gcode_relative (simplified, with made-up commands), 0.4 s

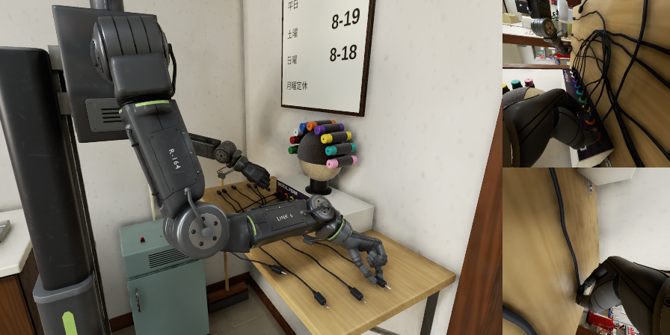R 534 -349 12, 1 -68 -73, 100 2 0, 2, tips 12 29 104, 13 49 106, 5 36 59, -8 34 53, -18 33 48. L 524 148 63, 67 9 -74, -13 99 0, 11, tips 12 -23 105, 12 -56 105, 5 -36 62, -8 -33 54, -18 -33 49. Base. Camera 43 -704 444, 43 86 -29, 89 -45 -2

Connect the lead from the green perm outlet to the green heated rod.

T1 G91 G1 X-3.0 Y0.7 Z20.9 A-0.1 B0.0 C2.6 S0.0
T1 M100 (thumb) -0.3 -1.2 -0.2
T1 M100 (index) 0.3 -1.4 -0.3
T1 M100 (middle) 0.1 0.1 -3.7
T1 M100 (ring) 0.1 -0.1 -2.7
T1 M100 (little) 0.3 0.1 -3.3
T2 G91 G1 X-19.7 Y38.0 Z1.7 A0.3 B0.1 C16.5 S10.2
T2 M100 (ring) 0.0 -0.5 1.2
T2 M100 (little) 0.2 0.5 1.0
M100 (base) -0.4 0.0 0.0
